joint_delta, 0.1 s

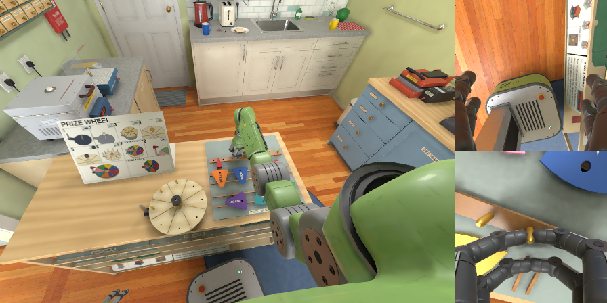R joints 9 22 37 35 144 114 32, 606 -260 878, 0 0 -100, -20 98 0, 3, tips 18 -10 130, 18 9 130, -18 5 129, -18 -6 129. L joints 69 -16 -5 102 151 96 -116, 164 427 685, 0 0 -100, 95 -30 0, 126, tips 18 74 147, 18 -74 147, -18 -74 147, -18 74 147. Torso joints 769. Base. Head -20 52. Camera 103 9 1612, 58 -23 -79, -34 -94 2

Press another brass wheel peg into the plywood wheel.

R500501500500500500500498t500510493i500482489m500484489r500514490
